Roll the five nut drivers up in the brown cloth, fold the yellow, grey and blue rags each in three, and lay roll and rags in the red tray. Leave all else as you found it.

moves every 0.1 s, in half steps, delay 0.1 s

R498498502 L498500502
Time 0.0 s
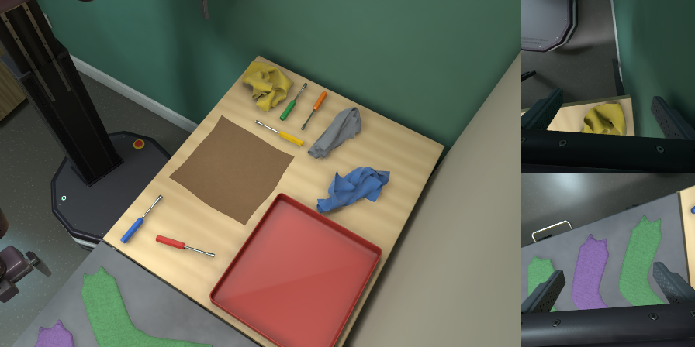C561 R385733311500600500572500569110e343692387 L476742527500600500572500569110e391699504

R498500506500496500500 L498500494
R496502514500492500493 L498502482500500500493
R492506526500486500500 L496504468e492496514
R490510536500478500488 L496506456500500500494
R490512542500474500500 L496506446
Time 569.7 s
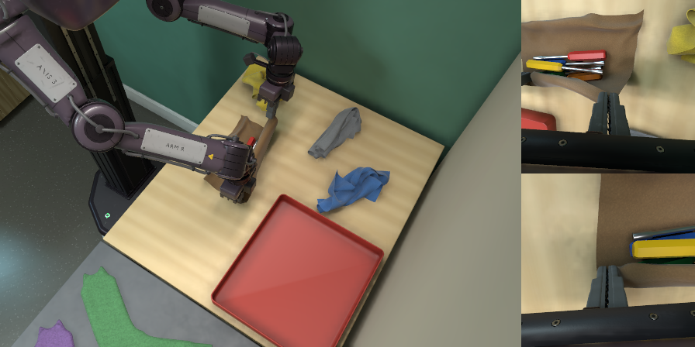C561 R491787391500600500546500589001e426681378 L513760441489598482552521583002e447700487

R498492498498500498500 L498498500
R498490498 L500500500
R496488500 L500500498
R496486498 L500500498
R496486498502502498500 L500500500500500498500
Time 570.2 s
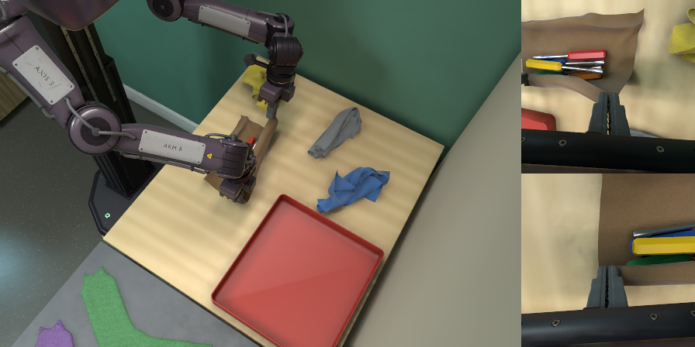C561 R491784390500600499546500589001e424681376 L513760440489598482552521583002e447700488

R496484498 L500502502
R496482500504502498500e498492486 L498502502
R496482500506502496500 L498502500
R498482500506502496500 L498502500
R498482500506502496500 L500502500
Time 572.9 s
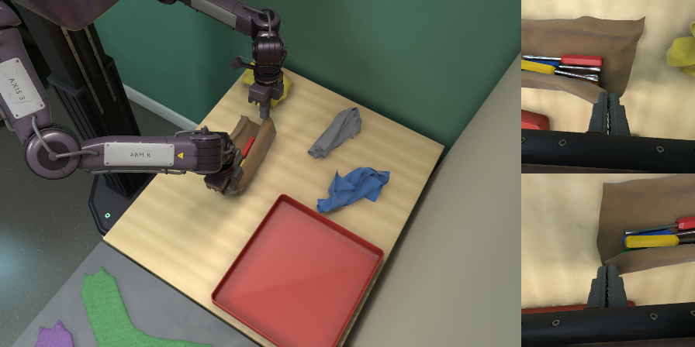C561 R487772392515599505544489589001e409681363 L509764443499598481549517586002e444701505

R486500508496496492500 L482508510498494494500
R488500508496496492500 L484510510498494492500
R486500508496496494500 L484510508498496492500
R486502508496496494500 L486510508496496494500
R488502510498496492500 L486512508496494494500
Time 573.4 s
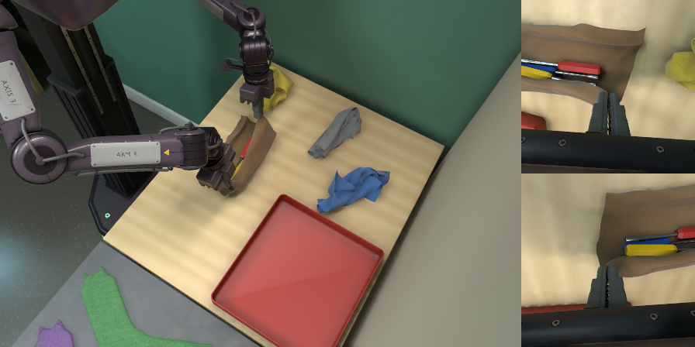C561 R484773394522598502541489591001e403681361 L504767445507597478545516588002e442700518

R488502508 L486512508
R488502506 L486512508
R488506506 L490510506
R490508506498500500500 L490512506
R490508506 L490512506
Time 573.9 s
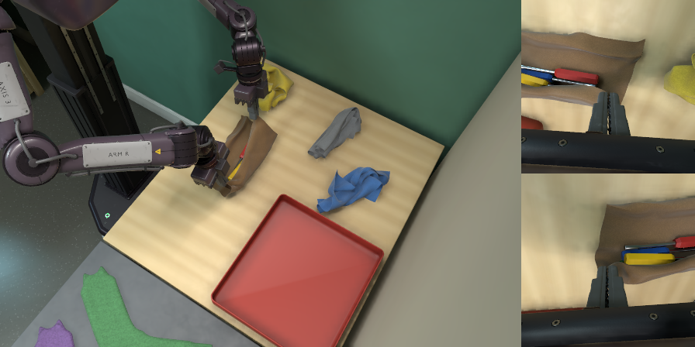C561 R481774396525597501539489591001e399681360 L502770447509597477544517588002e442698525

R492508506 L492510504
R494506504 L494508504
R496504502
L498502500
L498500500
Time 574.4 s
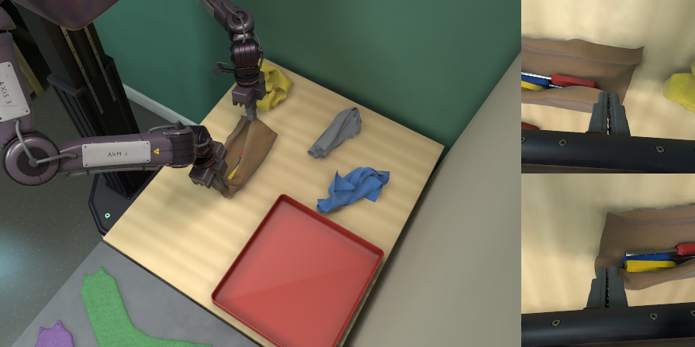C561 R480776397525597501539490592001e399682360 L500773448509597477544517588002e442698527

hold
hold
hold
hold
hold
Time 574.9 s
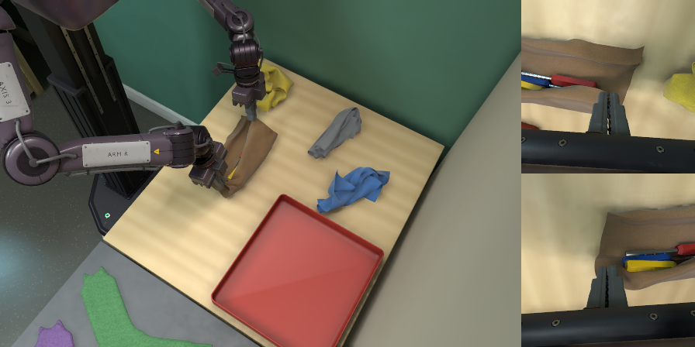C561 R480776397525597501539490592001e399682360 L500773448509597477544517588002e442698527

hold
hold
hold
hold
hold
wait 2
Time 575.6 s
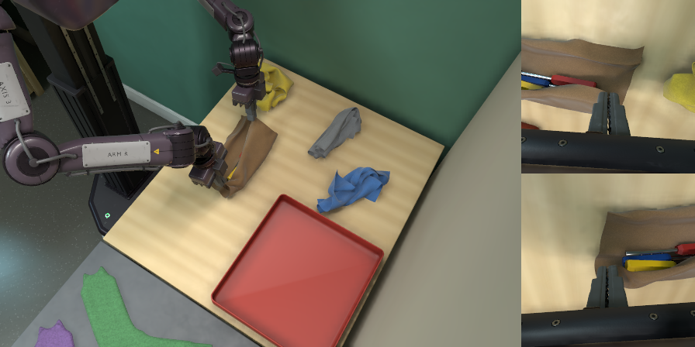C561 R480776397525597501539489592001e399682360 L500773448509597477544517588002e442698527

hold
hold
hold
hold
hold
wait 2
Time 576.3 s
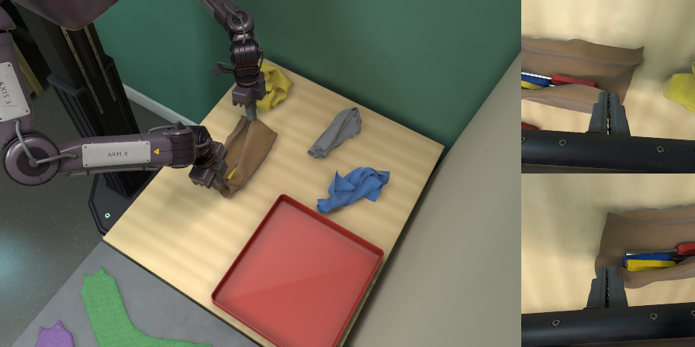C561 R480776397525597501539490592001e399682360 L500773448509597477544517588002e442698527

hold
hold
hold
hold
hold
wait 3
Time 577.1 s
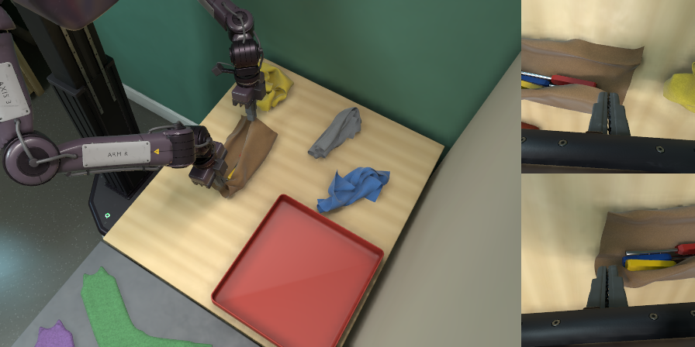C561 R480776397525597501539490592001e399682360 L500773448509597477544517588002e442698527

hold
hold
hold
hold
hold
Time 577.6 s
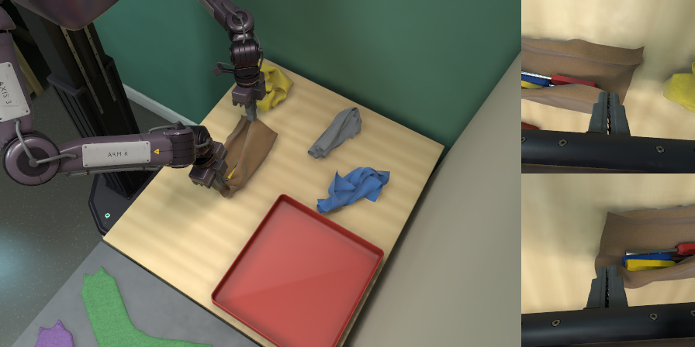C561 R480776397525597501539489592001e399682360 L500773448509597477544517588002e442698527

hold
hold
hold
hold
hold
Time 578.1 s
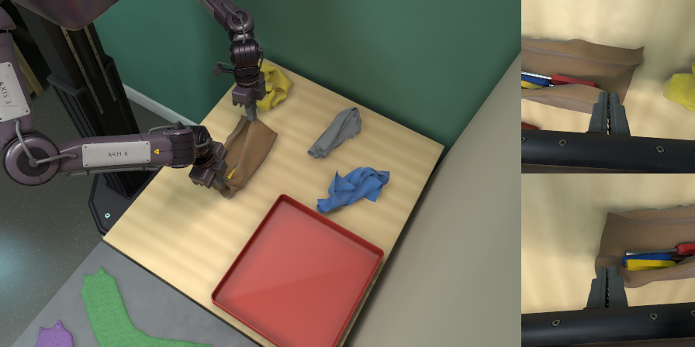C561 R480776397525597501539490592001e399682360 L500773448509597477544517588002e442698527

hold
hold
hold
hold
R498496500 L500496500
R502494496 L504492498
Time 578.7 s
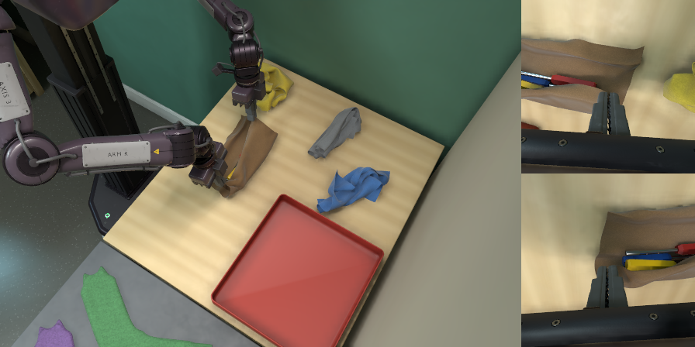C561 R480776397525597501539490592001e399682360 L500773448509597477544517588002e442698527

R504490492 L508490498500500498500
R506488492 L510488498
R506486492 L510486496
R506486492 L508486496
R504486492 L506488498
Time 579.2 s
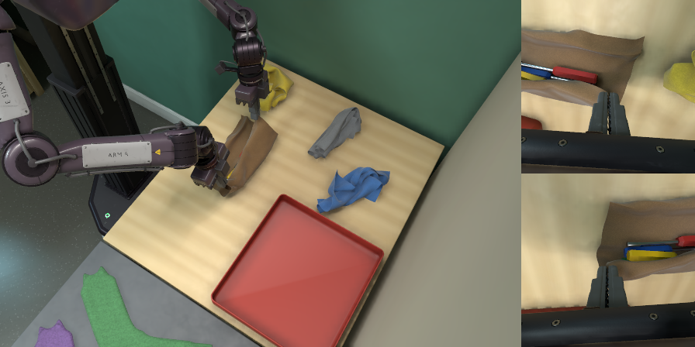C561 R481773394525597501539490592001e399681360 L503770447510597477544516588002e443698525

R502488496 L504490498
R498488498 L502492500
R496488498 L500494500
R496488498e502492492 L500494500
R496488498 L500494500
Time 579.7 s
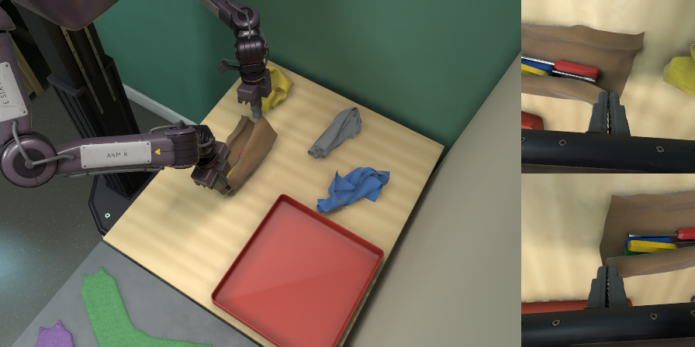C561 R482770393525597501539489592001e399680359 L504768446510597477544516588002e442699524

R498490498
R498490498 L498496500
R498492498500500498500
R498494500 L498498500
hold
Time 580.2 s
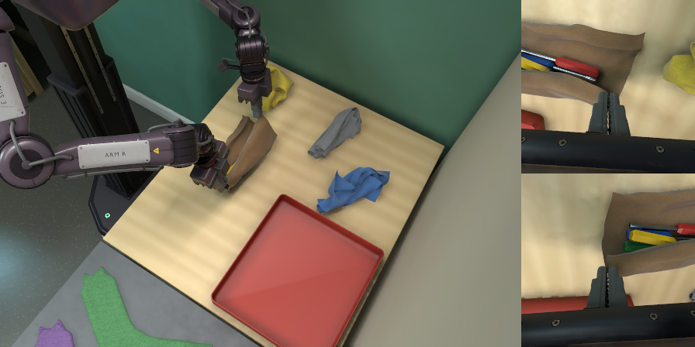C561 R482768392525597501539489592001e398679357 L504767446510597477544516588002e442699523

hold
hold
hold
hold
hold
R496498502 L498498502500500498500
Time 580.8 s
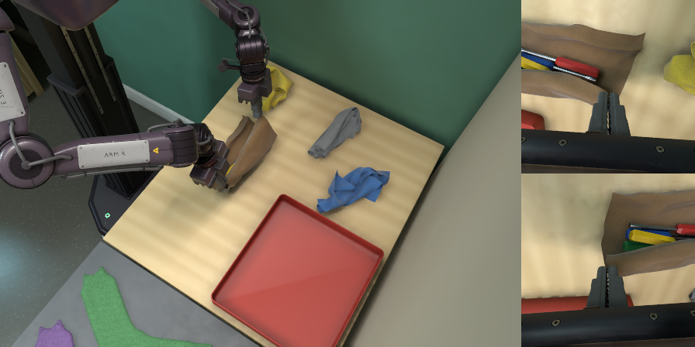C561 R482768393525597501539489592001e398679357 L504767446510597477544516588002e442699523

R494500504498500498500 L496500502498500496500
R492500504496502496500 L494500504498502494500
R488500506496504496500 L494500506498502492500
R488502508496504494500 L494502506498502492500
R488504508496504494500 L494504506496502492500
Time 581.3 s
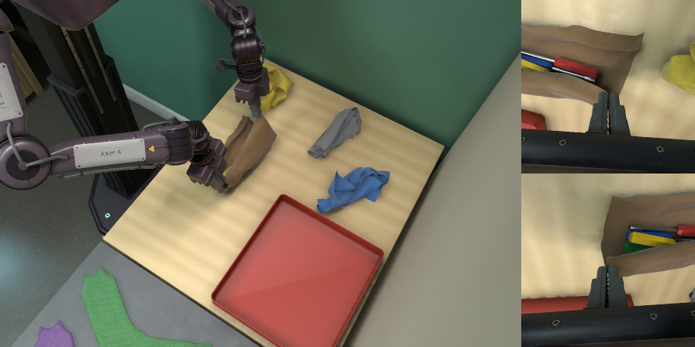C561 R480768394528596498540490591001e397679357 L504768447514596476546515588002e443698528

R488506508496504494500 L494506506496504492500
R488504508496504494500 L492506504496504492500
R488506508496504494500 L492506504496502492500
R486506508494504492500 L494506504498502490500
R484508510494502492500 L494510504498502490500
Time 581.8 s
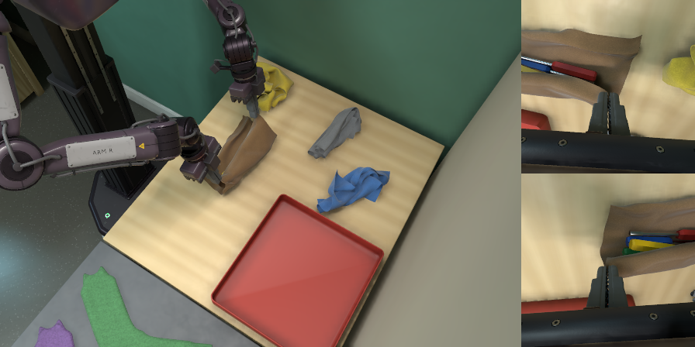C561 R477770395533594493543492590001e393680357 L502770448521594473549514586002e445694536

R486508510496502492500 L492512504496502490500
R488510508496502492500 L492514504496502490500e516488518
R486512508494502492500 L494514504496502490500
R488512506494504492500 L496514504496502492500
R490510504496504492500 L496514504498502492500
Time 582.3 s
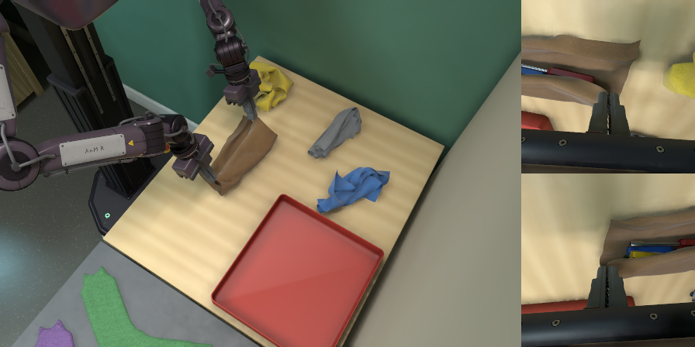C561 R474773398539591488544493589001e390680356 L501773449529591470552512585002e448691541

R492510504496502494500 L498512502498502492500
R492512504496500494500 L498512500496502492500
R494512506498500494500 L500512500496500494500
R494512504498502494500 L498512502498500494500
R494512504496502494500 L498512500496502494500
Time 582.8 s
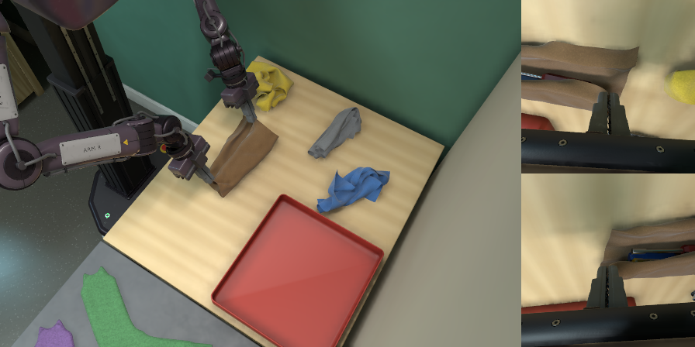C561 R472777399544588484546493589001e391680356 L501777449534588467554511584002e449691542

R496510502496500494500 L498512500496502494500
R498508502498500496500 L498508502
R498506502 L498504500
L498502500500500498500
R498500502500500498500 L498500500
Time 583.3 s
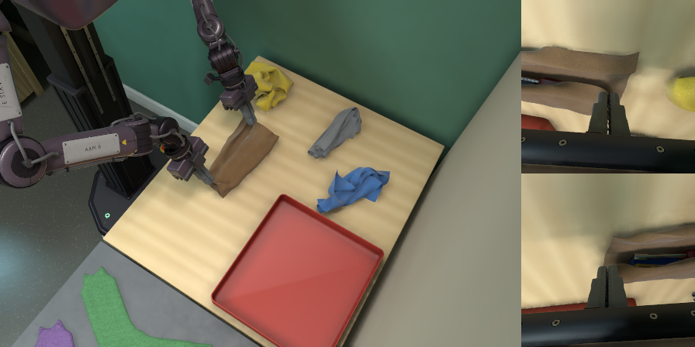C561 R472779399547586482546493589001e392681357 L501780449537586465555511583002e449691542

hold
R498498500
hold
hold
hold
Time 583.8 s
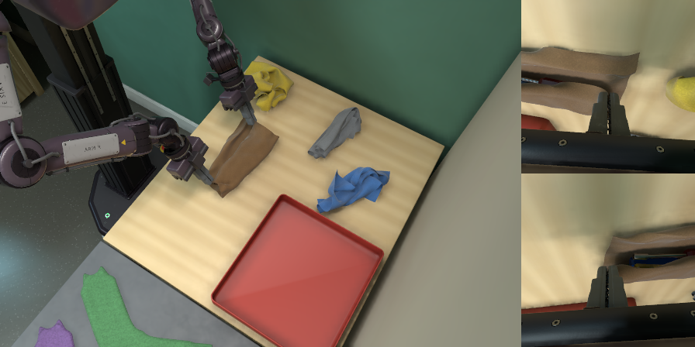C561 R472779399548586482546493589001e392681357 L501780449537586465555510583002e449691542

hold
hold
R498500502 L500500500
hold
hold
hold
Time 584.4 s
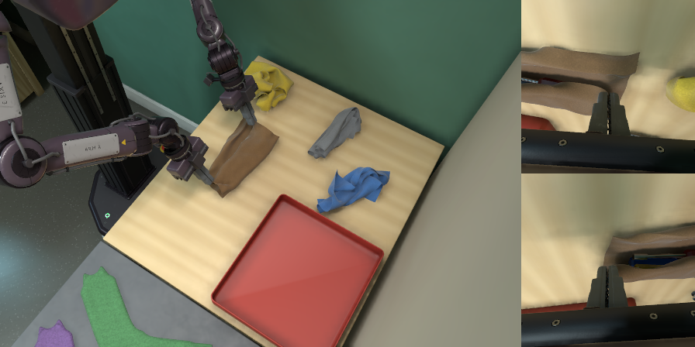C561 R472779399548586482546493589001e392681357 L501780449537586465555510583002e449691542

R502496500502500504500 L498498502500500502500
R504492498504500508500
R506488496508500512500 L498498502502500502500
R508486494510500516500e500500500 L498496500502502504500
R510484494512500518500 L498494498502502504500
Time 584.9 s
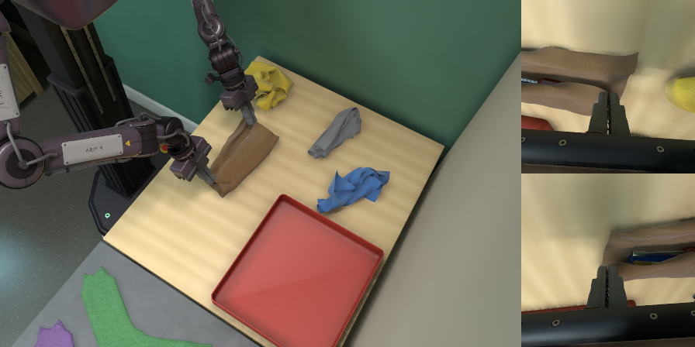C561 R473778399542590486546492588001e391681357 L501780449536587465555511583002e449691542

R512484494512502518500 L500496500504500504500
R510486494512502520500 L500496500504500506500
R508486494514500522500 L498494500502500506500
R506488496514500522500 L498494500502500504500
R506488496514500522500 L498494502502500504500
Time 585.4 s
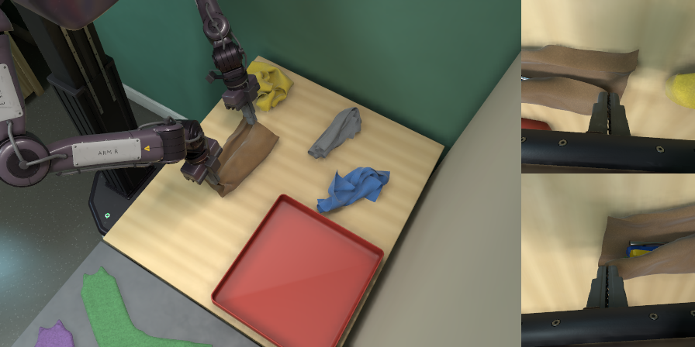C561 R476774397524597497549490587001e394683360 L501779449531589468554511583002e449691541

R508488496514500522500 L498492500502500504500
R508488496514500522500 L498492500504500504500
R504490496514500522500 L500494500504500504500
R504492496514500522500 L498494500502500504500
R502494498514500522500 L498496500502500504500
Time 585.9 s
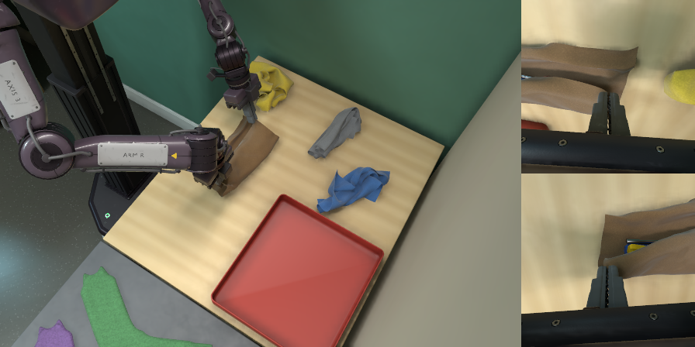C561 R478771396504599510551489585001e405684365 L501777449528591470554511584002e449692540

R500496500512500522500 L498498502502500504500
R498498502512500520500 L498498502502500504500
R496498502512500518500 L498498500
R494498502512500518500 L498498500502502502500
R494500504512498518500
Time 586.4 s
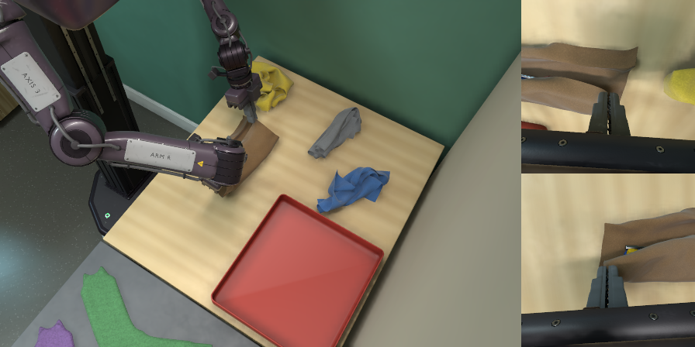C561 R479771396485596522553489584001e419681371 L501777449524593471554512584002e449692539

R494500504512500518500 L498498500502500502500
R492500504510500516500e560468529
R490500504508500512500e550468524
R492498502504500508500e538476522
R494496500502500504500
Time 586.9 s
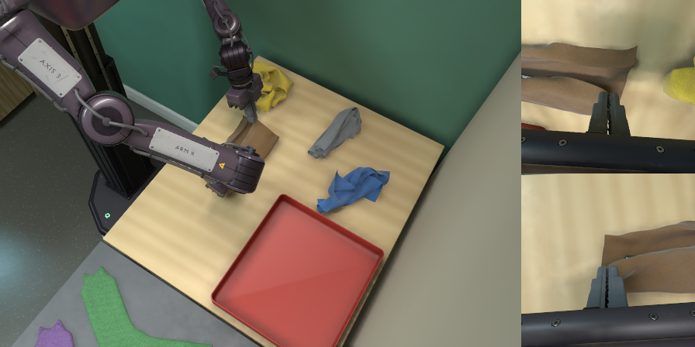C561 R477772397471590531554489583001e433674377 L501777449523593473554511584002e449693538

hold
R496498500
hold
L498500500
hold
hold
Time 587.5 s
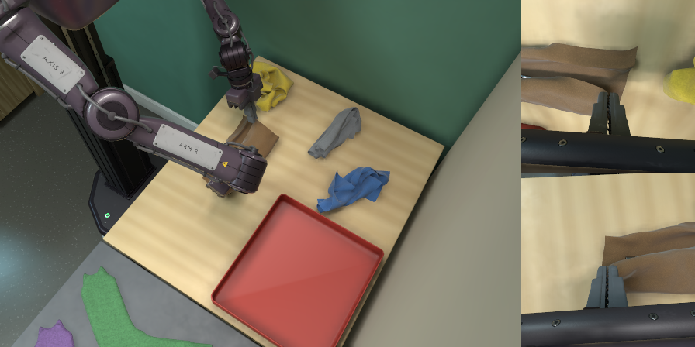C561 R477771397470590532554489583001e435673379 L501777449523593472554511584002e449693538

hold
hold
hold
R492498500
hold
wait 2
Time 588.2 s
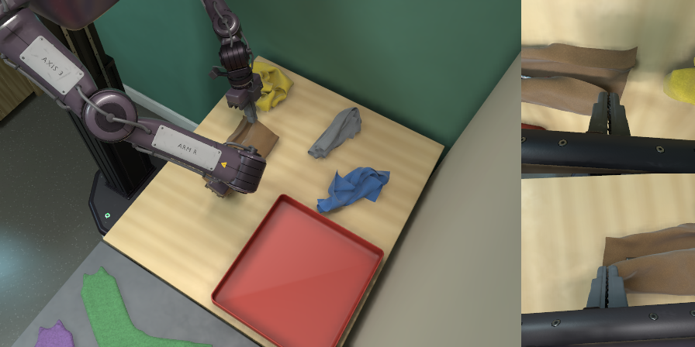C561 R477771397470590532554489583001e434673378 L501777449523593472554511584002e449693538

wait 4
R494498502498500498500
R492500502496500496500
R490502504496500494500 L496500500
R488504506496500492500
R488506506494500488500 L496502500500500498500
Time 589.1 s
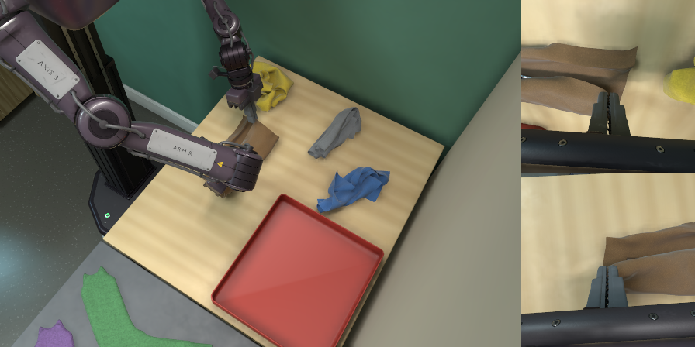C561 R476772397472591530554490583001e430676375 L501777449523593472554511584002e449693538

R490506506492500488500e464512476 L496502500498500496500
R490506504492500488500e470508480 L498502500
R490506506494500488500 L498502502
R490508506492500486500 L498502500498500498500
R492508504490500484500 L496504500498500496500
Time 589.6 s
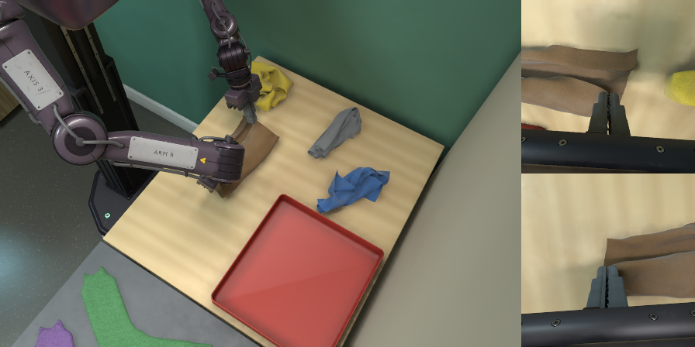C561 R474774399482596524553489584001e419679369 L501778449525593472554511583002e449693539

R492510504488500482500 L496504500498500494500
R492510504488500482500 L498504500498500494500
R492510504488500482500 L498506500496500496500
R494510504488500482500 L500506500496500496500
R496510504488500480500 L498506500498500496500
